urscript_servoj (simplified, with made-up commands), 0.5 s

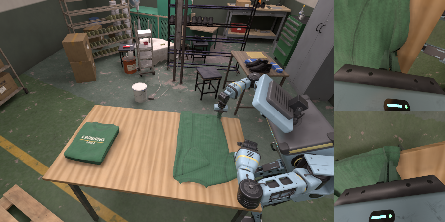R joints -31 103 50 120 89 -76 -49, 414 -398 15, 0 1 -100, -100 0 0, 3. L joints 119 27 -98 135 -98 86 19, 314 76 14, -1 0 -100, -100 0 1, 4. Torso joints 339. Base. Camera 707 783 1045, 10 -75 -65, -99 -14 1
right: servoj([-0.5400, 1.7956, 0.8763, 2.0903, 1.5552, -1.3201, -0.8624])
right: rq_move(249)
left: servoj([2.0724, 0.4637, -1.7059, 2.3518, -1.7066, 1.4937, 0.3286])
left: rq_move(246)
set_torso([0.339])
set_base([0.000, 0.000, 0.0000])

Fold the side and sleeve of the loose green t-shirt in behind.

right: servoj([-0.5455, 1.7981, 0.8729, 2.0860, 1.5512, -1.3132, -0.8625])
left: servoj([2.0683, 0.4663, -1.7106, 2.3410, -1.7124, 1.4912, 0.3155])
left: rq_move(245)
set_base([0.000, 0.000, 0.0001])
